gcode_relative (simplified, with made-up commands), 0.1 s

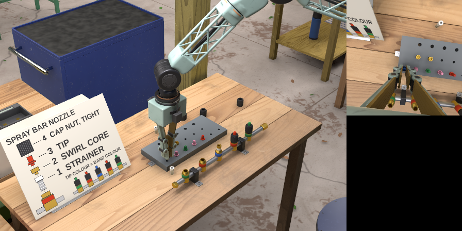R 964 208 71, 0 0 -100, -69 -72 0, 11. Base. Camera 890 1667 1248, 3 -82 -57, -100 -4 0

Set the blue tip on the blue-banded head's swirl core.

G91 G1 X-11.4 Y-1.0 Z13.9 A0.0 B0.0 C0.0 S7.9
